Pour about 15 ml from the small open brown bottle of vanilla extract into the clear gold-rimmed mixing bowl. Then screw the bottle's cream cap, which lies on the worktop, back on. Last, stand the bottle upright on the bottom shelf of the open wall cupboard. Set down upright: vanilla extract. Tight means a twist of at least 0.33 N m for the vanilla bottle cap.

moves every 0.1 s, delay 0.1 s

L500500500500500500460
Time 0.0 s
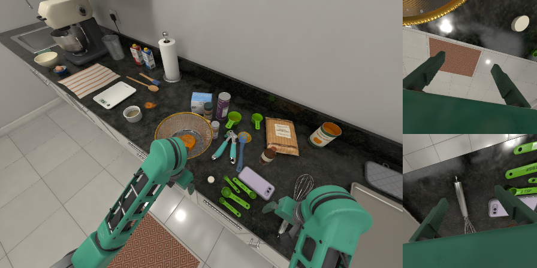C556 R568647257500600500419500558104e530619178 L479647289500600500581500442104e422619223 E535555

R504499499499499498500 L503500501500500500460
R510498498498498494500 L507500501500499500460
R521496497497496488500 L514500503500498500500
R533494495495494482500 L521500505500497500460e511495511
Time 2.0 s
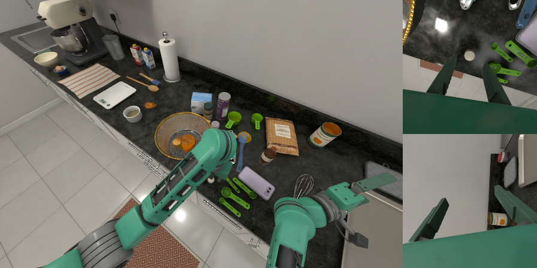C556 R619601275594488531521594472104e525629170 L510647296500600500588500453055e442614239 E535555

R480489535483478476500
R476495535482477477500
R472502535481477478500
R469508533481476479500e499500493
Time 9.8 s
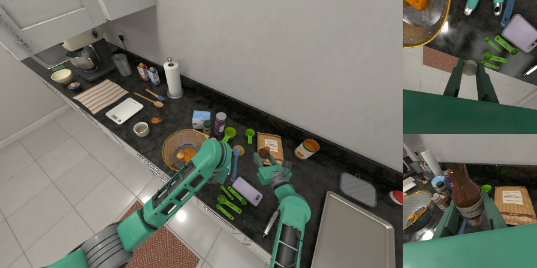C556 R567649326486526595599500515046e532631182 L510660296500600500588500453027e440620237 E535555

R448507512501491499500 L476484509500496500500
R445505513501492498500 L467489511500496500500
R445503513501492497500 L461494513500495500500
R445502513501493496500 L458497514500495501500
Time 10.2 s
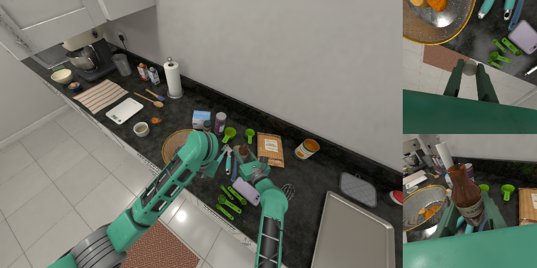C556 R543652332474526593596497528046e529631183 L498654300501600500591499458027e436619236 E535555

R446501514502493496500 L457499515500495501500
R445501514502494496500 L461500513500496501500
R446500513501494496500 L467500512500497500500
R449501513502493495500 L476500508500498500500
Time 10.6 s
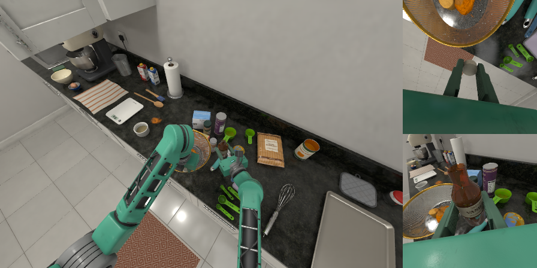C556 R520653338466526591592491537046e525630187 L482653306501600500593500464027e430619233 E535555

R454501513503493493500 L485500505500498501500
R462503513505493489500 L493500503
R470502513507492485500
R478503513508491482500
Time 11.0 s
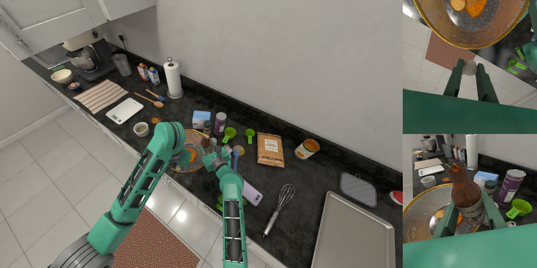C556 R502654343461525588586477545046e521628193 L476653308500600500594500466027e428619232 E535555

R484503513509491480500
R487505513510492478500
R488505513511492478500
R489505511511492478500
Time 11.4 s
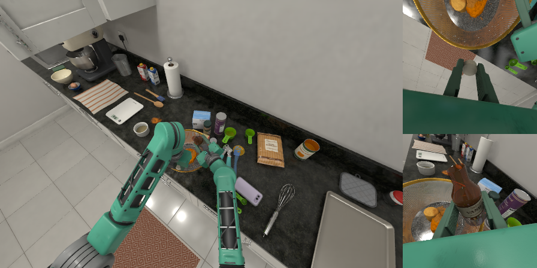C556 R496656348457526587572451550046e520624200 L476653308500600500594500466027e428619232 E535555

R492505510510492479500
R495506509510493480500
R497507508510494481500
R498507506509495483500
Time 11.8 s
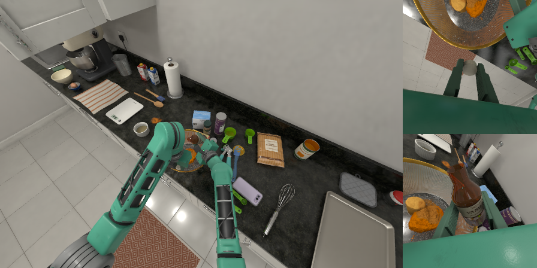C556 R492658353456526586544423546046e519620206 L476653308500600500594500466027e428619232 E535555

R499506505508495484500
R500505505507496485500
R500504504506496487500
R500504503505497490500
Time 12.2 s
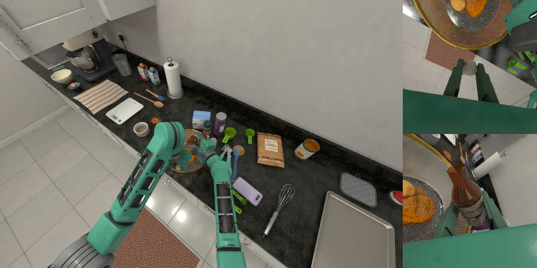C556 R492661355456526586522410539046e519618210 L476653308500600500594500466027e428619232 E535555

R501502502505498492500
R501502501503498494500
R501500501502499496500
hold
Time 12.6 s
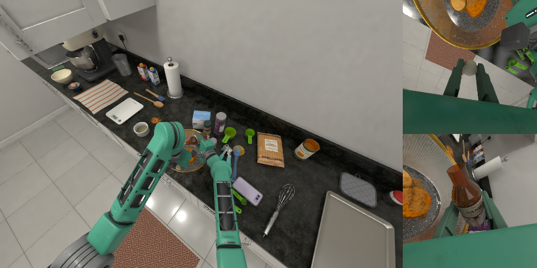C556 R492662356456526586512407534046e519616211 L476653308500600500594500466027e428619232 E535555

R500501500
hold
hold
hold
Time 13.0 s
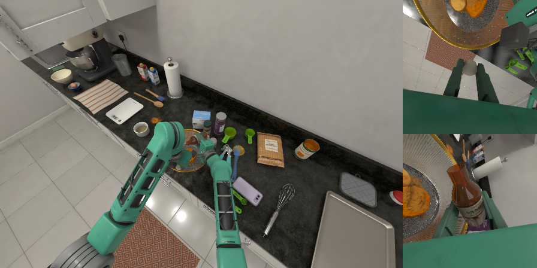C556 R492662356456526586510406534046e519616212 L476653308500600500594500466027e428619232 E535555

hold
hold
hold
hold
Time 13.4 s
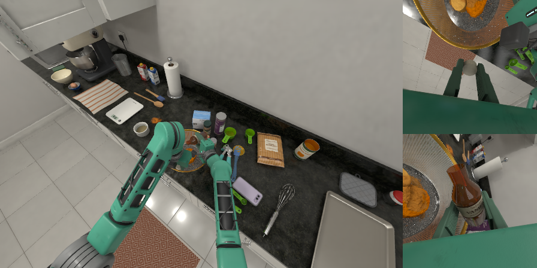C556 R492662356456526586510406534046e519616212 L476653308500600500594500466027e428619232 E535555

hold
R500499500501499499500
R500499500502499497500
R500498501503498495500
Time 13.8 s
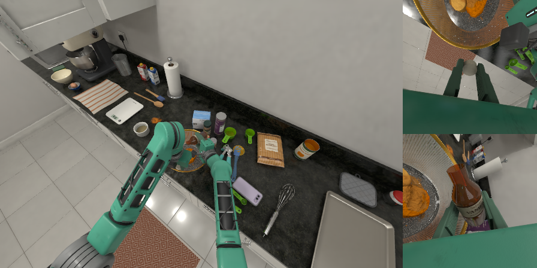C556 R492662356456526586509406533046e519616212 L476653308500600500594500466027e428619232 E535555

R499497501504498493500
R499496502505497491500
R499497501505497491500
R500497501504498492500
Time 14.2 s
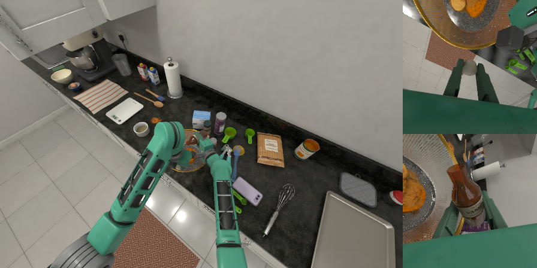C556 R492661356456526586499404528046e519616212 L476653308500600500594500466027e428619232 E535555

R500497501503498494500
R500498501502499496500
R500499501
hold
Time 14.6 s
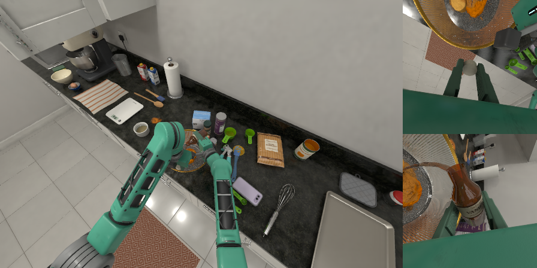C556 R492660357456526586490403524046e519615212 L476653308500600500594500466027e428619232 E535555

hold
hold
hold
hold
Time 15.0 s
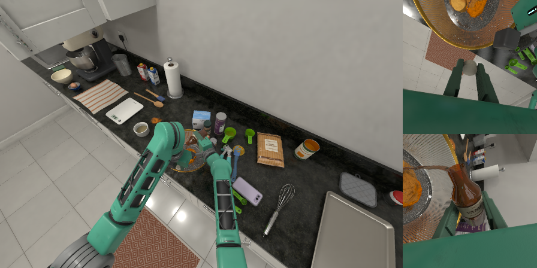C556 R491660357456526586490403524046e519616212 L476653308500600500594500466027e428619232 E535555

hold
hold
hold
R500500500500500501500
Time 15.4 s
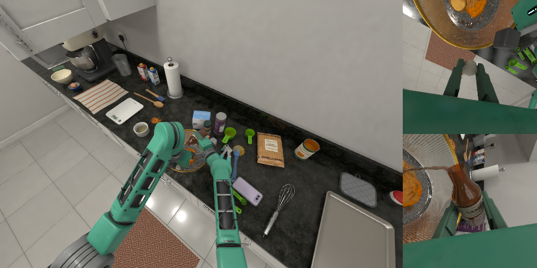C556 R491660357456526586490403524046e519616212 L476653308500600500594500466027e428619232 E535555

R500501499499500503500
R500502499497502506500
R501502499495503509500
R500502498495503510500
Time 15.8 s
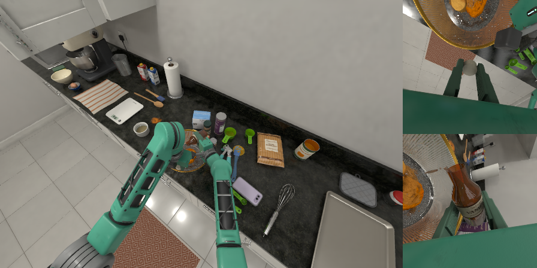C556 R491660357456525586496404527046e519616212 L476653308500600500594500466027e428619232 E535555

R500502498495503509500
R500502498496502507500
R500501500498501505500
hold
